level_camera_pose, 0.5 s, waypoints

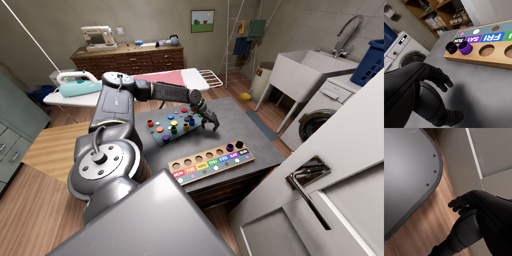R 167 1007 -282, -31 87 -39, 67 49 57, 81, tips 13 -10 103, 18 89 104, 3 90 105, -11 90 102, -24 88 86. L 93 508 476, 0 100 -1, -98 1 19, 42, tips 12 -12 104, 20 -66 105, 5 -66 105, -8 -34 55, -18 -33 49. Base. Head 48 47. Camera 1362, 0 73 68, 100 0 0
R542752180469587461567549557081t500500500i500500500m500500500r500500500l500500500 L523627369500600499402501519042t500500500i500500500m500500500r500500500l500500500 B500500500 E500500

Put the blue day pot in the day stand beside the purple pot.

L500627393500600500400500503042t500501500l500500501
